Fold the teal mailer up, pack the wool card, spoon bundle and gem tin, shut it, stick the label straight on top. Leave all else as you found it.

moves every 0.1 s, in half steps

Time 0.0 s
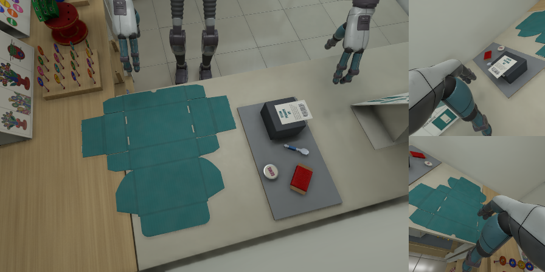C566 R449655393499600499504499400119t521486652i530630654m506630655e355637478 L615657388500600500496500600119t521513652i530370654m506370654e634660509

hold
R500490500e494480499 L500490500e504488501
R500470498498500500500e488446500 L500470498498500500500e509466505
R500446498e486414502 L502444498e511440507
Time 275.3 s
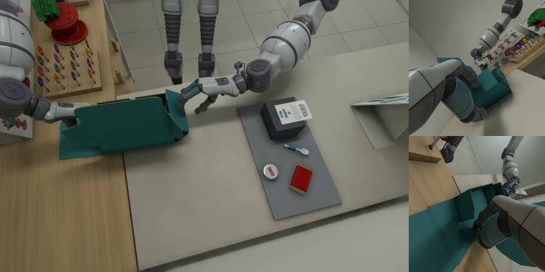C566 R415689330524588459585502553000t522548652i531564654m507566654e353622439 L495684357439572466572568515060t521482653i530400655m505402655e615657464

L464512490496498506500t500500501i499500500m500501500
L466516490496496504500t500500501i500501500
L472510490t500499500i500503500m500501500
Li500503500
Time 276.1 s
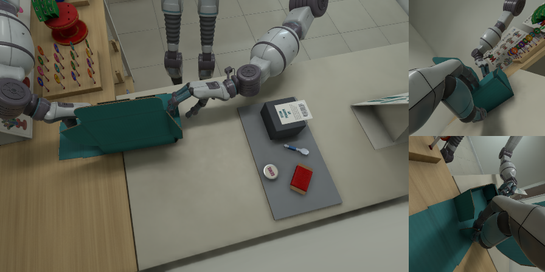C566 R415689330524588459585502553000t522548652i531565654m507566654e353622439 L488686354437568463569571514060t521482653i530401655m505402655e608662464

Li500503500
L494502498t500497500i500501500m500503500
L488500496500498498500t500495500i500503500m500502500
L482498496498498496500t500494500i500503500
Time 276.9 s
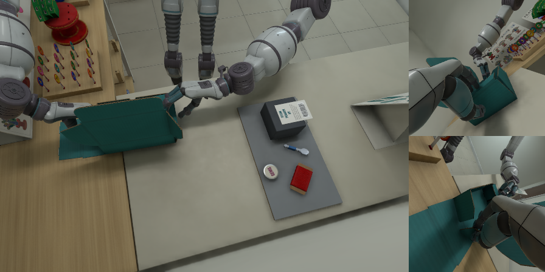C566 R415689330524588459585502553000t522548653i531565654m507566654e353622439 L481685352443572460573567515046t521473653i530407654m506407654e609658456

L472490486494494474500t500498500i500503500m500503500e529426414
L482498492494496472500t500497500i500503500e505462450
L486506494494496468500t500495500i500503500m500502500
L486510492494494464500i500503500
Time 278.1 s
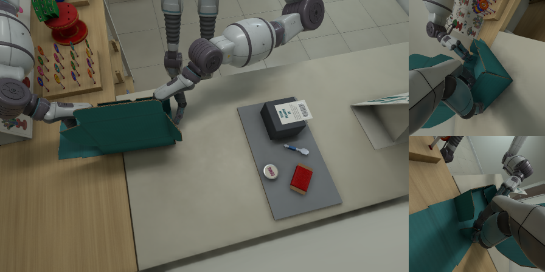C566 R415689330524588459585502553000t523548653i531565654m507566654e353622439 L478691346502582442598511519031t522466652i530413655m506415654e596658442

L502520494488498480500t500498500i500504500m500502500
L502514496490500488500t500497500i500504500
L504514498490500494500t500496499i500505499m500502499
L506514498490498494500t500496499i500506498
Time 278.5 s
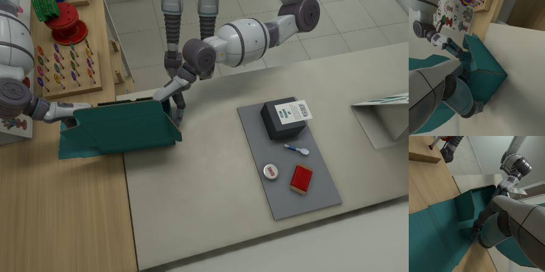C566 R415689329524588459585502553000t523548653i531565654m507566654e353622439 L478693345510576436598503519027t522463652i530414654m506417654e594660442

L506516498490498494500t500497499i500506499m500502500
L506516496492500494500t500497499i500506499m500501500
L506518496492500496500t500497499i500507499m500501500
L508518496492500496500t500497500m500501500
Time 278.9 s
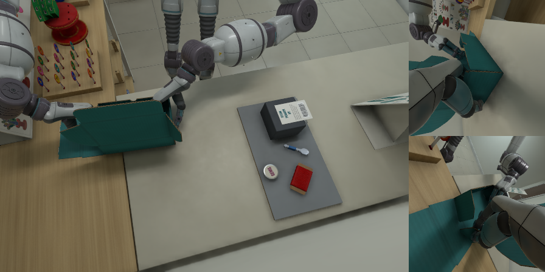C566 R415689330524588459585501553000t523548653i531565654m507566654e353622439 L479695345513572431598501520022t522460651i529416654m506418654e593662445

L506514498494500496500t501495500i500508499m500503500
Lt501495499i500509498m500503499
Lt501494498i500510498m500504499
Lt500493498i500511498m500505499
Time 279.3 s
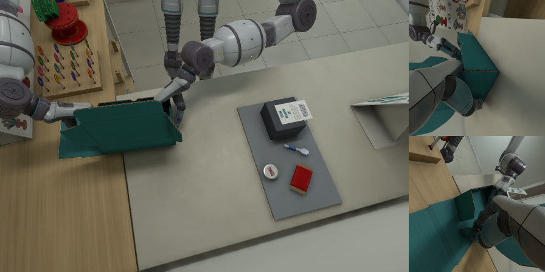C566 R415689330524588459585501553000t523548653i531565654m507566654e353622439 L479696345514569429598500520017t522456651i529417654m506420653e593663446

Lt500493498
Lt501492498i500511498
Lt501490497i500512497m501505498
Lt501489497
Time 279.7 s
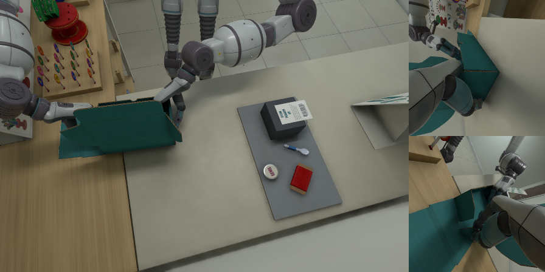C566 R415689330524588459585501553000t523548653i531565654m507566654e353622439 L479696345514569429598500520015t522456651i529419654m506421654e593663446

Lt501488497i500513497m500506499
Lt502487496m500506498
Lt502486495i500514496m500507498
Lt502485495i500515496
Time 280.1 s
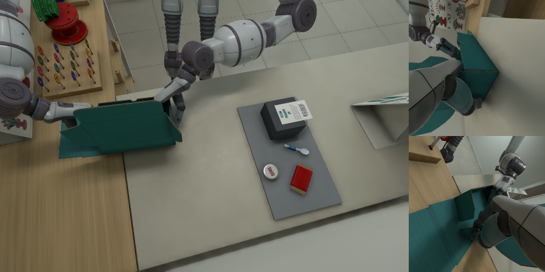C566 R415689330524588459585502553000t523548653i531565654m507566654e353622439 L479696345514569429598500520013t522455651i529420654m506422654e593663446

Lt502484494i500516495m500508497
hold
Lt503483494i500516495
Lt503482494
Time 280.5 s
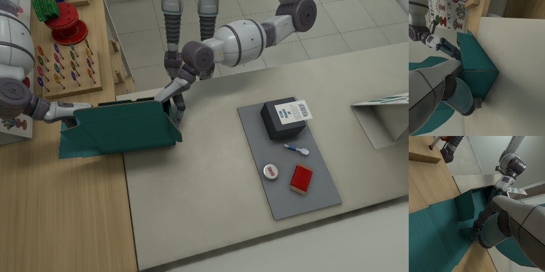C566 R415689330524588459585502553000t523548653i531565654m507566654e353622439 L480696345514569429598500520011t521454651i529422654m505423654e593663446

Lt503481493i500517495m501508497
hold
Lt504479492i500518494m501509497
Lt504478491i500519493m500510496
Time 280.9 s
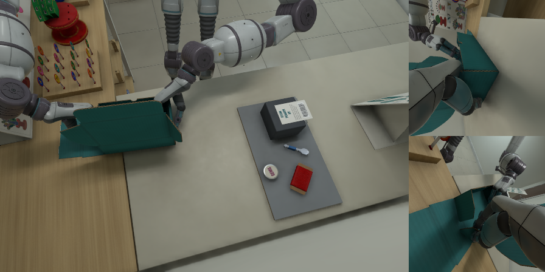C566 R415689330524588459585502553000t523548653i531565654m507566654e353622439 L480696345514569429598500520010t521454651i530423654m506424654e593663446

hold
hold
hold
L500510494490502498500t504480493i499517494m501509497
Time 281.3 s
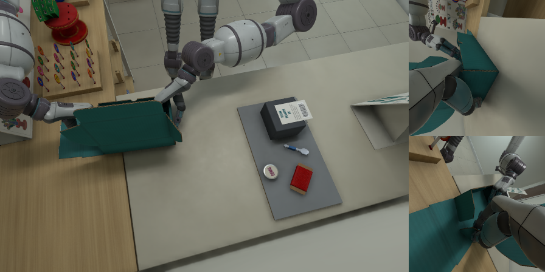C566 R415689330524588459585502553000t523548653i531565654m507566654e353622439 L480696345514570430598500520009t522453651i530423654m506424654e593663446

L500516490478504496500t503486496i499513496m501507498
L500522490472504496500t503490497i500510497m500505498
L500526488474504496500t503492498i500507498m500504498
L500530490480504496500t500492498m500503499
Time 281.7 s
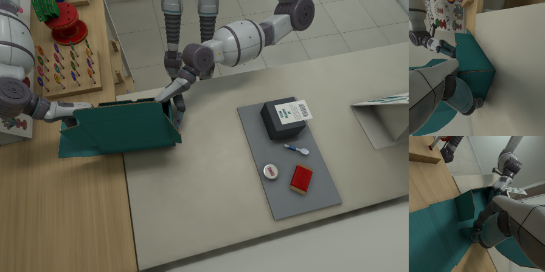C566 R415689330524588459585502553000t523548653i531565654m507566654e353622439 L480696344514560421598501518009t524455651i530425654m506426653e593665450

Lt499493498i500505498m500502499
Lt499494498i500504499m500501500
hold
R500508496t505522491i498486494m500494497 L504528492t500491498i500505499m500501500
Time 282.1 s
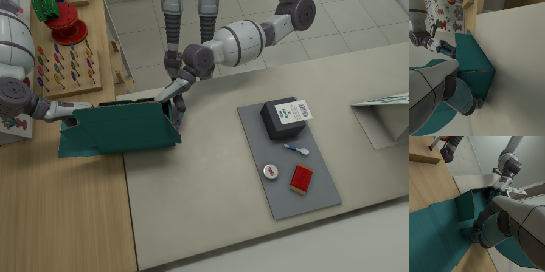C566 R415689330524588459585502553000t523548653i531565654m507566654e353622439 L479696344513562422599501517010t522456652i530426653m506426654e593664449

R500504498t502508498i499495498m500498499 L502522492488500496500t502482494i500511496m500505498
R500500498t500499500i501500500m500501500 L500514494498500498500t503475490i500516494m500507497
Ri501501500 L498504496502502500500t503475490
R498496498i501499500 L498496498504502502500t504475490i499515494m501507497
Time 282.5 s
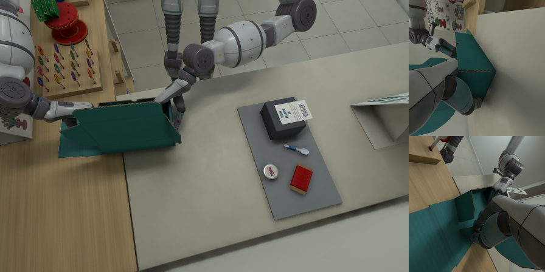C566 R415689330524588459585502553001t522546653i531566655m507567654e352622439 L480697344513566426598500518005t520454651i530429653m505428653e594663447

R494476510i500500499 L496496500502502502500
R488454520502502500500t500500499i500501500m500502500 Li499515494m501508497
R484444524508506502500t500496499i500506499m500506500 Lt503483494i500512496m500506498
R484450518518512502500t500491500i500513500m500510500 L500500504500500500500t503486495i500510497m500505498
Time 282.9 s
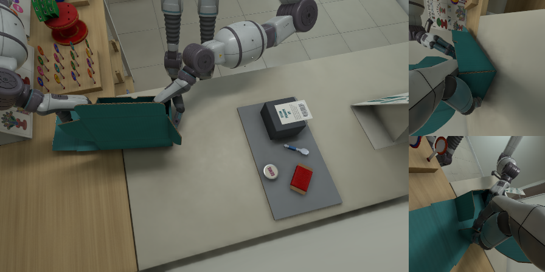C566 R413681333522589460586501551004t522545652i531568654m507569654e348619442 L479696344512566426599501517004t520453651i529429653m506428653e594662446

R484456510526518504500t499488500i499514500m499513500e490468492 Lm500505498
R486460506530522504500t499488501i499513501m499513501e494468486 Lt503482494i500511496m500507498
R484460504530522504500t499489501i499510501m499512501 Lt504479492i500513495m500508497
R484462506528522504500t500489500i499510500m500511500 Lt504476490i499515493m500509496
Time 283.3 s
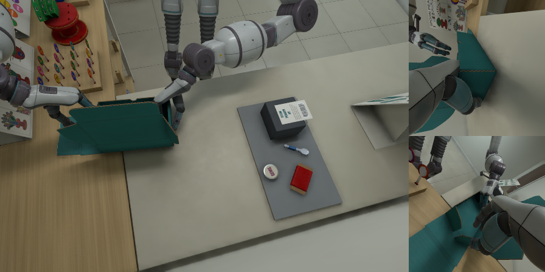C566 R410672335515596475592496538034t521531653i530585655m506585655e347613440 L479696344512567426599501517004t520453651i530429653m506427654e594662446

R490476506520514504500t500492500i500508500m500508500 L500504502i499515494
R496492504 Lt504475490i499516493m501510496
Li500516494
Ri500501500
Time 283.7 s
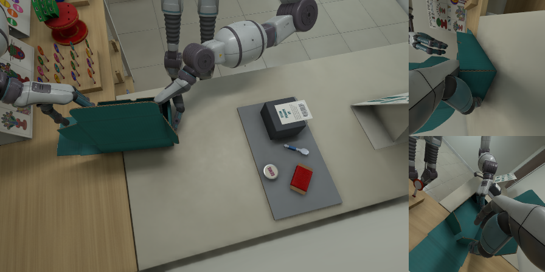C566 R408669336511598482595495532049t521523653i530592655m506593654e347611438 L479696344512567426599501517003t520452651i529429653m506428653e594662446

Lt504478491i500515494m500509496
Lt503485495i500511496m500507497
R500504500
R500506500 L500504502
Lt503484494
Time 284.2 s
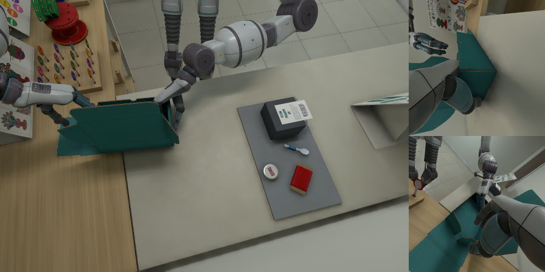C566 R408669336511598482595495532050t521523653i530593655m506593654e347611438 L479696344512567426599501517004t521453652i530429653m506428654e594662446

hold
hold
L500502502
Rt500496501i499506501m500495498
Rt500485502i497518502m500479485
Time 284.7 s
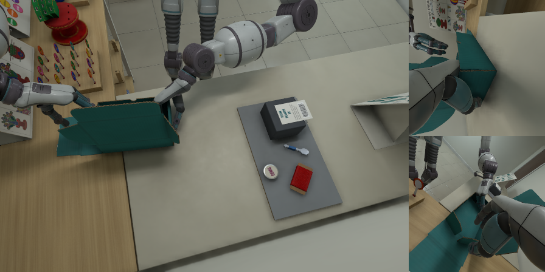C566 R408669336511598482595495532052t521520654i530596655m506590653e347611438 L479696344512567426599501517004t521453651i530429654m506428654e594662447

Rt500474501i494527501m502464461
Rt500472498i493526498m502470450
Rt500478497i494519496m502485457
Ri497509497m501497482
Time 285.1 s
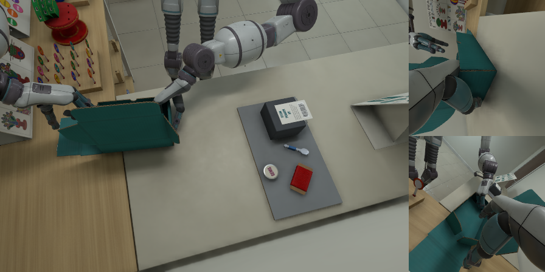C566 R408669336511598482595495532081t521489653i522626654m508555598e347611438 L479696344512567426599501517004t521453651i530429654m506428654e594662447

Rm501498492
Rm500500496
hold
Rt500506502i500498501 L502500500
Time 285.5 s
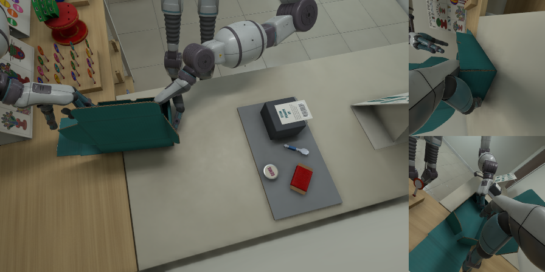C566 R408669336511598482595495532085t521486652i522629653m508555593e347611438 L479696344512567426599501517004t521453651i530429654m506428654e594662447

R500502490500502498500t500510502i500495502 L508500496
R500502478498506498500t500512501i500492501 L518500494
R504502470498506498500t500512500i500490501 L526502490
R510502470498506500500t500509500i500491500 L532502488
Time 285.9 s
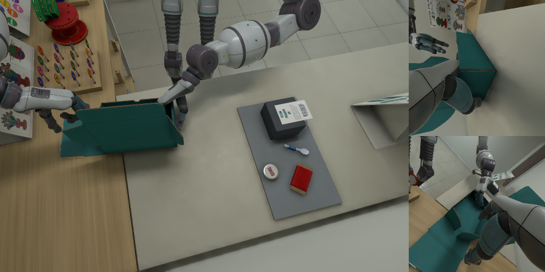C566 R408670332512597481596494529065t521501654i522617656m508555593e348612437 L483696343512567426599501517004t521453651i530429654m506428654e596661447

R514502468498506500500t500509500i500493499 L536500484
R516502466496506498500t500509500i500493499 L540500485
R521502462496506498500t500509497i499492500 L542500483500498500500
R525502462498506498500t500504499i499491497 L544500483
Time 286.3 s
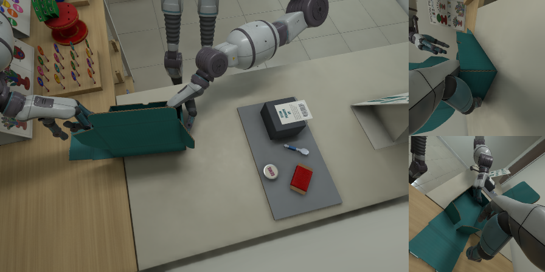C566 R412670325512597479597493525049t521512652i521607655m508555593e353613432 L491696340512567427598501518004t521453651i531429654m506428654e602658447

R527502462498506500500t500501499i500496500e522498472 L548500481
R529506462498506500500t500501498i500497497 L550500481
R532512464496506498500t500504501i500497501m500499499 L552500481
R536518466496506498500t500500501i500498498 L550500481
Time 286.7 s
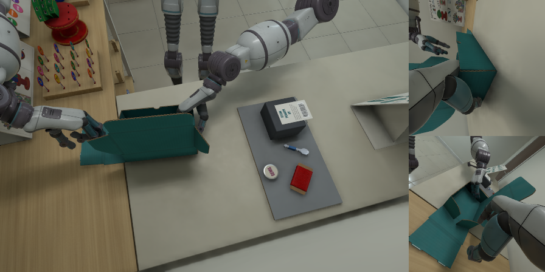C566 R419672317513597477597492521044t521514652i521602653m508554593e358614427 L501696336513567426598501518004t521453651i531429654m506428654e609653448

R538522469496506498500t500501500i500499500 L550500481500498500500
R542524473498506500500t500503500i501497499m500500499 L548500481
R546528479498506500500t500507500i501493500m500500496 L548500481
R546528481496506498500t500498499i500501499m500500501 L548500483
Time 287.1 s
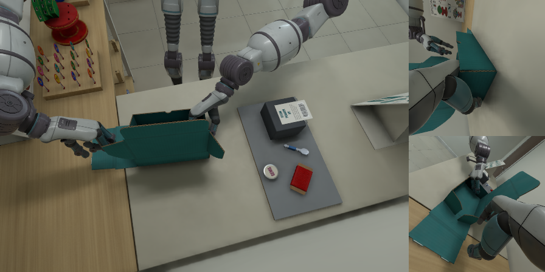C566 R428677312512596476598492517037t522518652i522597652m508554590e365617422 L511696332513567427598501518004t521453651i531429654m506428654e615648448

R546530483 L546500485
R542530483t498496498e526512484 L542500485
R540530485500502500500e526508482 L536500484
R534528486i500501500 L532500486
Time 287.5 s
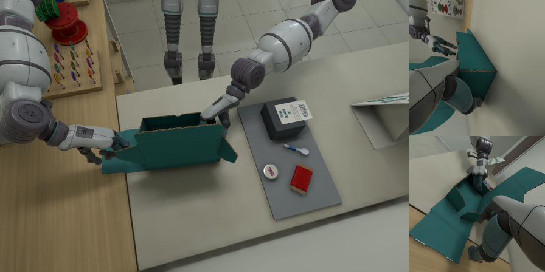C566 R436683308513596475598491515043t520514650i521602652m508554593e370620419 L520696330513567426598501518004t521453651i531429654m506428654e620644448

R530530490t498500500 L528500488500498500500t502484495i499511496
R524528492498500500500 L522500492
R514530496 L514500496
R506526498
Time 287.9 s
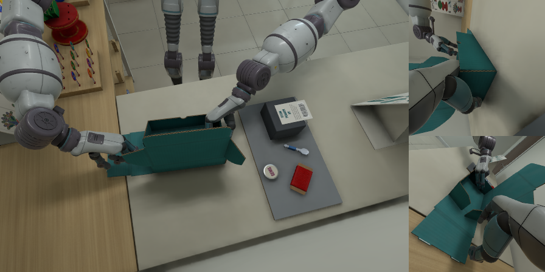C566 R440689307513596474598491515044t518514651i521602652m508554593e375623417 L524696328513566427598501519004t520453652i530429654m506428654e623641448

R500518500 L500500500
hold
hold
hold
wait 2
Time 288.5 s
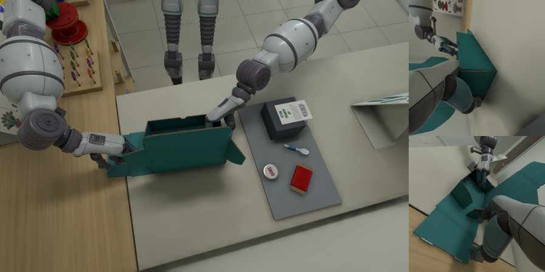C566 R440690307513596474598491515044t518514651i521602652m508554593e376624417 L524696328514567427598501519004t520453652i530429654m506428654e623641448

hold
R500498498
hold
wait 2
L498506500498502496500t503486495
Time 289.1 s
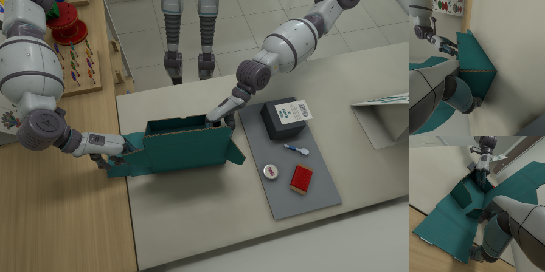C566 R440690307513596474598491515044t518514651i521602652m508554593e376624417 L524696328514567427598501519004t520453652i530429654m506428654e623641448

R502500504 L498510500494504490500t502488496i499509497m501506498
R518502514 L496516500492506488500t502490497i499508497
R538506527 L496520502494506488500t502488496
R552506531 L498520502494504490500t502487496i500509497
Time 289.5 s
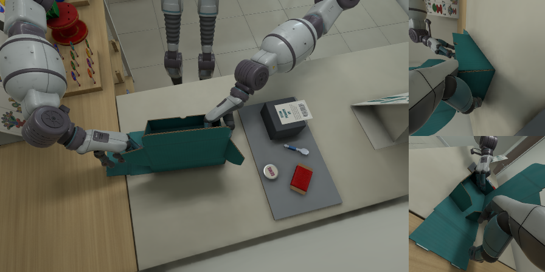C566 R444690310513596474598491516044t518514651i521602652m508554593e375624419 L523696328515564424599496516004t521453652i529429654m506429654e622640447

R556502527e494506508 Lt503484494i500510496m500506498
R558498511e504502496
R558494497e518500484
R558500483 Lt503485495i500509497m500505498
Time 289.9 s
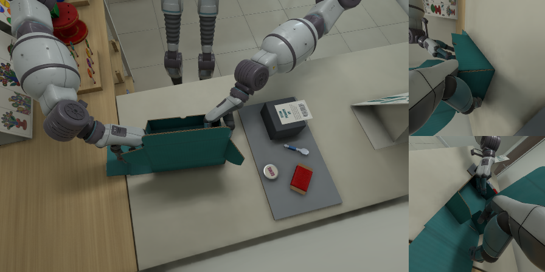C566 R455691314512596474598491515044t518514651i521602652m508554593e376626419 L523697328515565425599495515004t520453652i529429653m506429654e622640446

R546496475
R500498492
R446498511
R412498509
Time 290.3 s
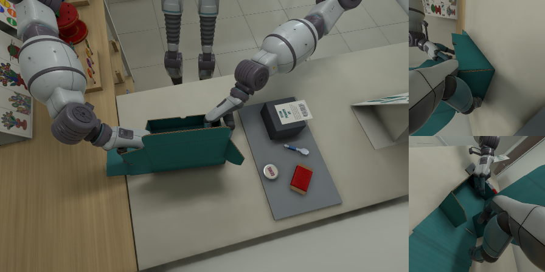C566 R457691313512596474598492516044t518514650i521602652m508554593e378626418 L523697328515565425599495515004t520453652i530429654m506429654e622640446

R408498497502500500500e466488516
R428500507510500500500e474482508
R452498529518498502500
R473498558526498504500
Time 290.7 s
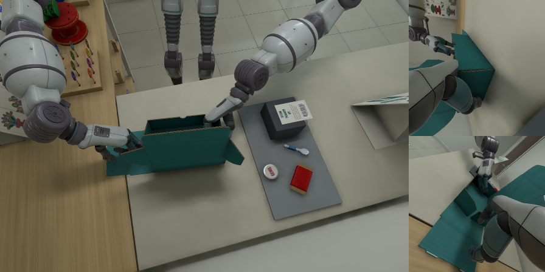C566 R442691316512597480598491515044t518514650i521602652m508554593e371624421 L523697328515564425599495515004t520453652i530429654m506429654e622640446

R487500570528498504500
R517502554522498502500
R548500529512498502500
R570500511
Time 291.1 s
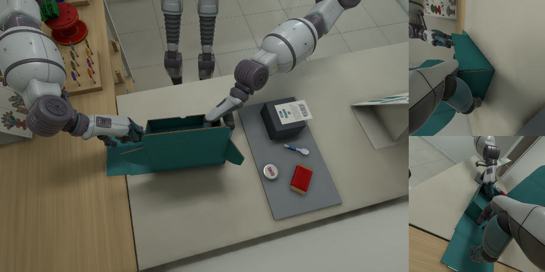C566 R442691327510599493598491515044t518514650i521602652m508554593e369624423 L523697328515564425599494515004t520453652i530429654m506429654e622640446

R574500509e520502486
R566500523502500500500e508504496
R552498531e498504504
R506504506
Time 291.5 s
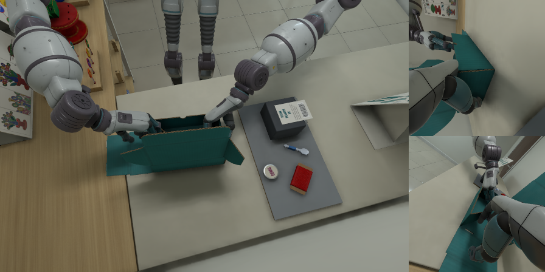C566 R457691332509599495599492515044t518514650i521602652m508554593e371625422 L523697328515564425599495515004t520453652i530429654m506429654e622640446

R460502471
R428500467
R418502481t503500499i500499497
R418504477502500498500t504503494i501495492
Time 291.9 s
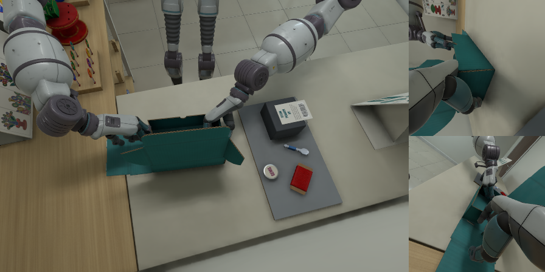C566 R446691328510599495598491515043t519514650i521602651m508554593e370624422 L523697328515564425599495515004t520453652i530429654m506429654e622640446

R425508461t503503493i501495492e508488484
R429520449502500496500t502504492i502496492e524488470 L500520500
R431530449502500496500t501504495i500501500
R452526467502500498500t500505498i500497499m500500498
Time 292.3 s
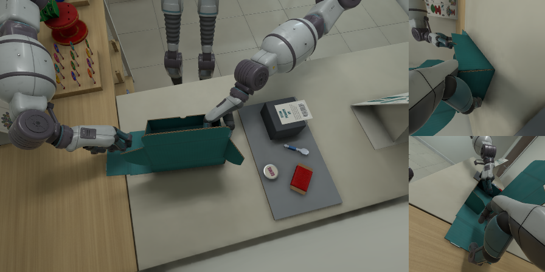C566 R431694319513599496598488515036t523519642i523596642m508554593e374622418 L523697328515564425599495515004t521453652i530429654m506429654e622640446

Rt500501498i500499498m500501500
Rt500501500i500497499
Rt501505499i501495499m500500497
Rt501509498i501492499
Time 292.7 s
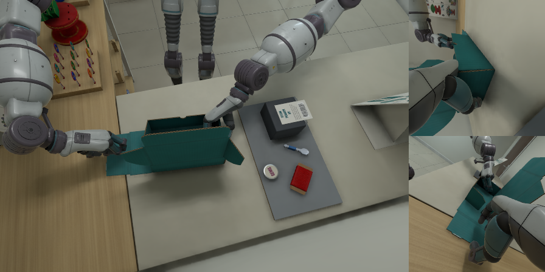C566 R428695318513599497598488515032t523522641i523593642m508555592e376622417 L523697328515564425599495515004t521453652i530429654m506429654e622640446

Rt501507498m500500496
R500504496i500497499m500500496
R500504494t500493499i499507499m500500504
hold
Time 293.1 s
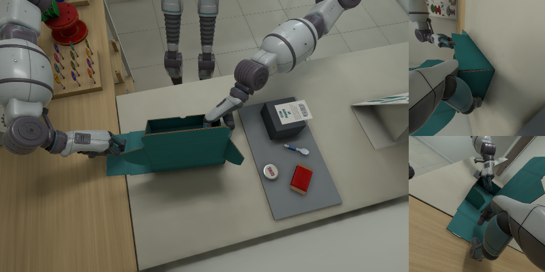C566 R428695318513599496598488515024t524528638i524588640m508554588e376622416 L523697328515564425599495515004t521453652i530429654m506429654e622640446

hold
R500504498
Ri500501500
R500512502
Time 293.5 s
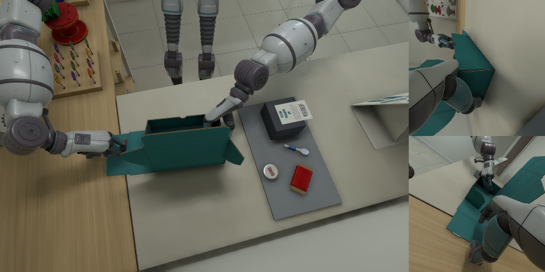C566 R428695317513599496598488515033t523521638i524595639m508554593e376622416 L523697328515564425599495515004t521453652i530429654m506429654e622640446

R500528506500502500500
R500538508
R500536504502502500500
R500520498
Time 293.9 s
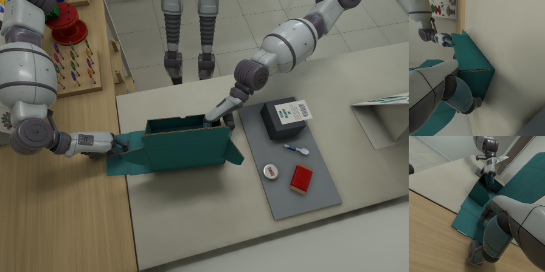C566 R428701319513599497598488514033t524522637i524595639m508554593e377625417 L523697328515564425599494515004t521453652i530429654m506429654e622640446

hold
hold
hold
R502512498t500499501
R506514498500500498500
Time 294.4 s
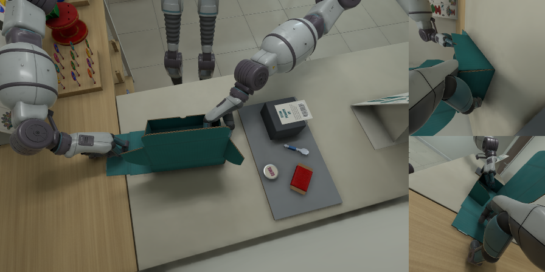C566 R428701319512599497598488514033t524522637i524595639m508554593e377624417 L523697328515564425599495515004t521453652i530429654m506429654e622640446

R514512500t500498502
R522512500
R528512500
R528512502
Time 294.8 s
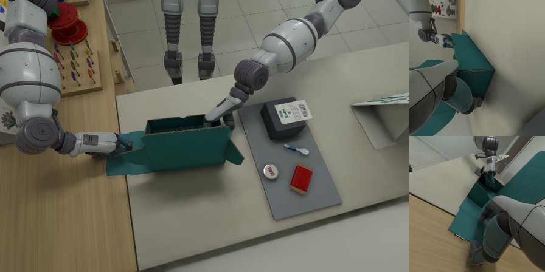C566 R431701319512599496598489513035t523520637i524595639m508554593e377625418 L523697328515564425599495515004t521453652i530429654m506429654e622640446

hold
R514514502
Rt501502501
Rt502503501
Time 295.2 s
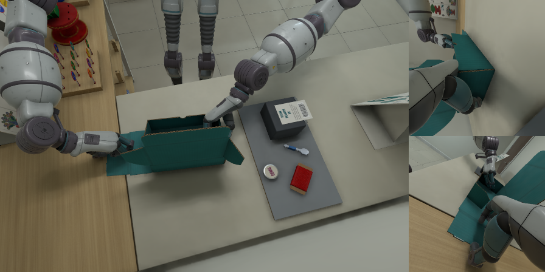C566 R432701319511599496599489513036t522518638i524595639m508554593e377625418 L523697328515564425599494515004t521453652i530429654m506429654e622640446

hold
Rt502504500
Rt502505500
R510514500
R510510500t502505499
R510508500t502506499
